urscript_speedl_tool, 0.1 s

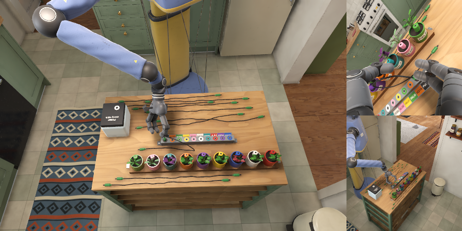R -121 1044 496, -5 68 -73, -58 57 57, 45, tips 0 -35 159, 15 33 160, -15 33 160. Base. Camera 2071, -4 87 50, 100 4 0

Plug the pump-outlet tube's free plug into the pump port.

speedl(in_tool([0.095, -0.002, 0.075, -0.53, -0.11, 1.26]), a=5)
rq_move(179)
set_thumb([0.000, 0.000, 0.000])
set_index([0.000, 0.000, 0.000])
set_middle([0.000, 0.000, 0.000])
set_base([0.000, 0.000, 0.00])
